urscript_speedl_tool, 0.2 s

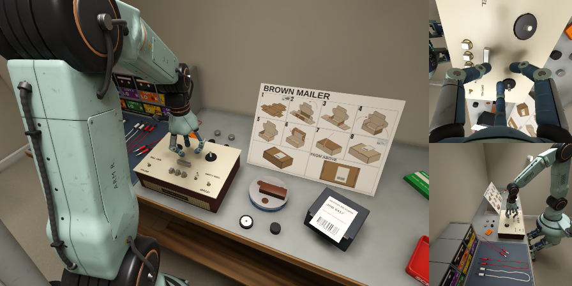R -128 493 550, 0 100 0, 72 0 69, 38, tips 0 -27 146, 24 13 146, -23 14 146. Base. Camera 1454, -6 65 76, 100 8 0

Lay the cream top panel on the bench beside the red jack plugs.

speedl(in_tool([-0.004, -0.099, 0.034, 0.01, 0.00, -1.21]), a=5)
rq_move(186)
set_thumb([0.000, 0.000, 0.000])
set_index([0.000, 0.000, 0.000])
set_middle([0.000, 0.000, 0.000])
set_base([0.000, 0.000, 0.00])
